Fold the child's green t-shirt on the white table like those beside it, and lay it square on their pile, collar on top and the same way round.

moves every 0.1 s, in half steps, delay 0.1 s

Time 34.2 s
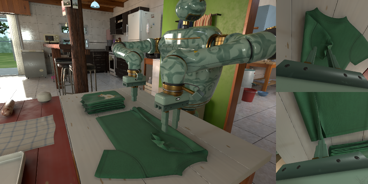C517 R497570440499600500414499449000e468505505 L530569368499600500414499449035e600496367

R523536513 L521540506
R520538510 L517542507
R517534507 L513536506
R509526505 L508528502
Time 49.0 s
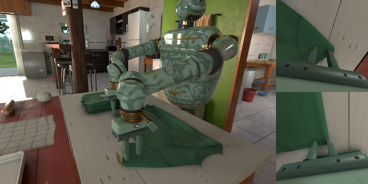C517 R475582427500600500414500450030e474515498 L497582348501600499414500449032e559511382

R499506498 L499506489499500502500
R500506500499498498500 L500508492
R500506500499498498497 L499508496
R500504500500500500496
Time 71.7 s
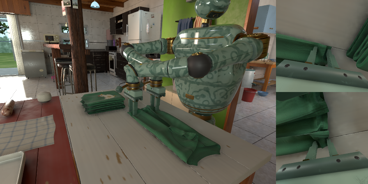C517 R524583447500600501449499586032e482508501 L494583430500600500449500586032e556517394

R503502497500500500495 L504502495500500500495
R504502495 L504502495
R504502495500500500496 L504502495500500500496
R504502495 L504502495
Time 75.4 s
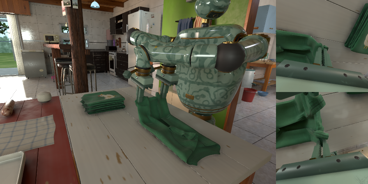C517 R531561433491599514450483585007e493488480 L502561416491599515450483585005e569507372

L500498500
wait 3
B500504500
B501514500
R502500499502500501500 B502526500
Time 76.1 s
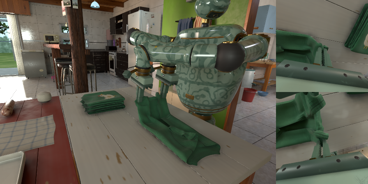C517 R531561433491599514450483585007e493488479 L502561416492599515450483585005e570507371

B504537500
B504546500
B505553500
B505557500
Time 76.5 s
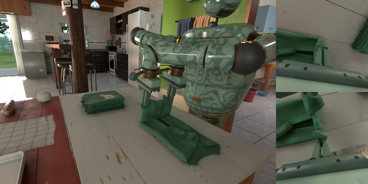C517 R539561419491599515450483585007e501488466 L510561402492599515450483585005e577507358

R502498499 B505559500
B505557500
B505553500
B504546500
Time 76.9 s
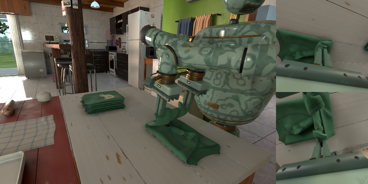C517 R552561397491598515450483585007e514488443 L523561380491599515450483585005e590507336

B503538500
B502527500
B501515500
hold
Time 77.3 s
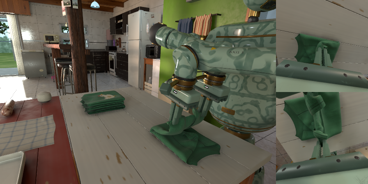C517 R561561382491598515450482585007e523488429 L532561365491598515450483585005e598507321

hold
hold
hold
hold
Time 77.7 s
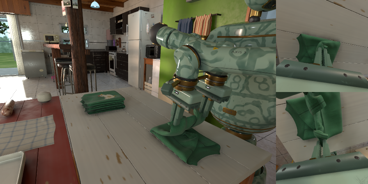C517 R561561382491598515450483585007e523488428 L532561365492599515450483585005e599507320

hold
hold
hold
hold
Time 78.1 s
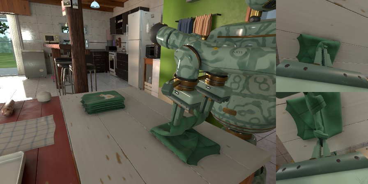C517 R561561381491598515450483585007e523488428 L532561364491599515450483585005e599507320

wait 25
R501502498503500503500 L501502498505500504500
R501506496509500505500 L502506494509500505500
R505512491511500505500 L503512490511500505500
R505516489509500505500 L503518489512498508500
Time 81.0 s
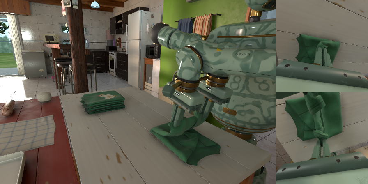C517 R561562381489598518451479584007e525487425 L532562364490598518451479585005e601509319

R503520489509498505500 L503520489512498508500
R503522489510498507500 L506522487510500507500
R505522489510500507500 L506522487510500507500
R507520490509500505500 L505520489511498505500
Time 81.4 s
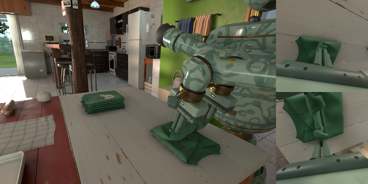C517 R562566378485596525451470582007e530489419 L533566361484595526452470582005e606515315

R504518493507500504500 L505520491511498505500
R504518495507500504500 L504518493510500507500
R506518495507500504500 L504520495508500507500
R506518495507500504500 L504520495509500505500
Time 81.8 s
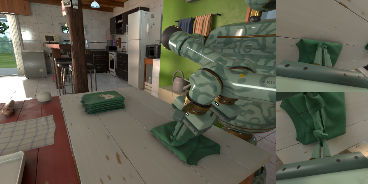C517 R563571376481593532453463580007e535492414 L534571359480592533453461579005e611521313

R504518495505500504500 L504518495509500505500
R504516495505500504500 L504516495509500505500
R504512495507500504500 L503510497509500505500
R503506497507500504505 L503506497507500504510
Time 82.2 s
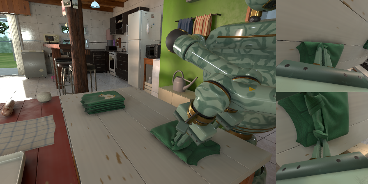C517 R563575375479591536454458578007e539495410 L534575358477589540455454576005e615525312

R503502497 L503502497505500504505
R503500497500500500506 L503498497501500502503
R503498497500500500500 L502496499500500500500
R503496497500500500509 L502496499500500500512
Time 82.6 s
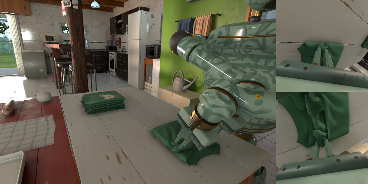C517 R564576374477589539455455577018e542496408 L535576357474587543456450575015e618527311

R503494497 L503496497
R502494499500500500509 L503496497500500500509
hold
R500498500
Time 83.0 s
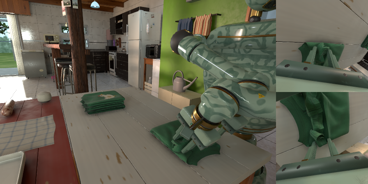C517 R564575373477589539455455577036e543496408 L535575356474587543456450575036e618527311

hold
hold
L502498501
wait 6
L500498500
hold
R502498501498500499500 L500496500498500499500
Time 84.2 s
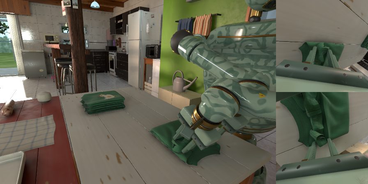C517 R564575373477589539455455577036e543496408 L535575356474587543456450575036e618527311

R502492499492500498500 L502492501493500496500
R503484497489500495500 L502486499490500493500
R503476497487500494500 L503476497488500492500
R504472495487500494500 L504470495485500493500
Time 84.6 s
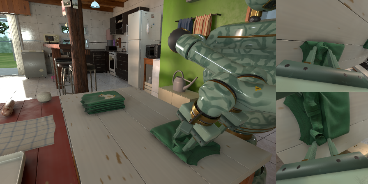C517 R565573373479591535454459579036e541494409 L536573356477589539454455577036e617524311

R504470495490500493500 L504468495485500493500
R503472497490500493500e477492520 L504472495488500492500
R503478497487500494500 L503478497488500492500
R500486500485500493493 L502486501486500492494
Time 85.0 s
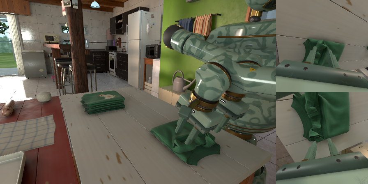C517 R565567372484596525451470582036e536491413 L536567354483594528452467581036e613517311

R496492505484500491500 L500492506483500488500
R492496512483500488487 L494494513479500487493
R486498519481500488500 L491496522479500487500
R482498524481500488493 L489498530479500487493
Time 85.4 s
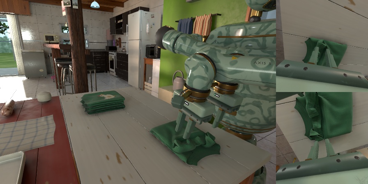C517 R565565373491598515450483585023e529491420 L536565355490598517450480584023e606511314

R481498528480500490500 L488498532479500487500
R481498528480500490494 L488496534479500487494
R482500526481500488500 L488498532478502489500
R482502524481500488500 L489500528478502489500
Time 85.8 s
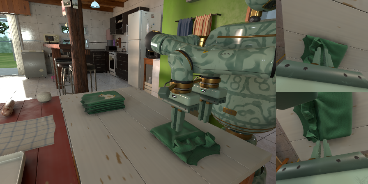C517 R560565379501600497449502586010e518495434 L533565363501600499448501586010e595506324

R485508523482500490500 L491506524479500487500
R485514521482500490496 L491514524481500488496
R486522519481500488500 L491522522480500490500
R488524517481500488495 L494524521480500490495
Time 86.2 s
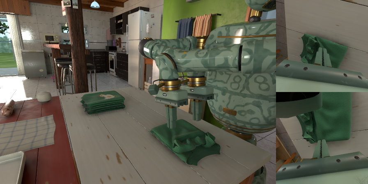C517 R556567383509598483450519584003e511502449 L530567368510598484450519584003e586503337

R492520514480500490500 L495520515481500488500
R495514509484500491500 L497514510484500491500
R499508504491500495500 L501506504491500495500
L502500501
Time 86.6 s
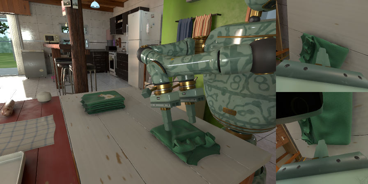C517 R555571386517594471452534581000e509511463 L529571371518594471452534581000e581505351

hold
hold
R501502498 L502502499
R504504495 L504506495
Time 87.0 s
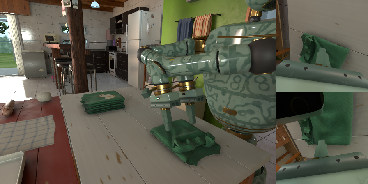C517 R555572386517594470452534581000e509512464 L529571370518594471452535581000e580505352

R507508490 L507512490499500502500
R508512486501500498500 L510514486
R509512484 L511510485
R509508484 L511508485
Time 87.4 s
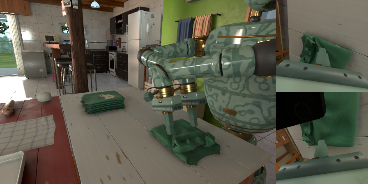C517 R556574383518594471452534581000e510513461 L531574368517594470452534580000e581506349

R509504484502500501500 L510506486502502501500
R509502484503500503500 L510504486503502503500
R511502485 L511502485503500503500
R511502485502500501500 L512500483
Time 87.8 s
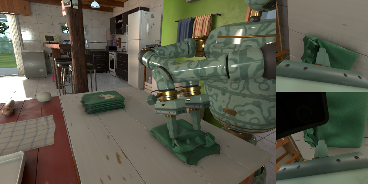C517 R558575380517594472452533581000e511514456 L532575365516594471452533581000e583507344

R512502483504500501500 L510500482502500501500
R512500483503500503500 L510500482504500501500
R512500483 L512502481504500501500
R512500483502500501500e509506476 L512502483504500501500e511494476
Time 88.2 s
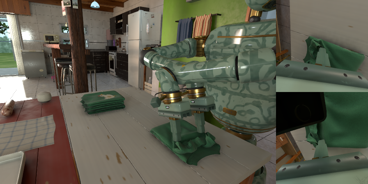C517 R560576376516595474451530582000e512513450 L535576361515595474452531582000e586507338

R511502485506500502500 L511502485503500503500
R511502485505500504500 L510500482503500503500
R512502483505500504500 L510500482505500504500
R512502483505500504500 L512502483505500504500
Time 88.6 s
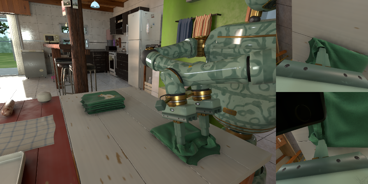C517 R563576372514596477451527583000e515514444 L537576357513596477451527583000e589506333

R510500482505500504500 L512502483506500502500
R512500483505500504500 L510502482506500502500
R512502483505500504500 L510502482505500504500
R512502483505500504500 L512500483505500504500
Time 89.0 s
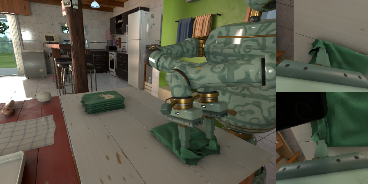C517 R565577368511598482450522584000e518512437 L540577353511598481451522584000e593507327

R512500483505500504500 L511500485505500504500
R511500485505500504500 L512500483505500504500
R512498483 L512500483506500502500
R512498481504500501500 L512500481506500502500
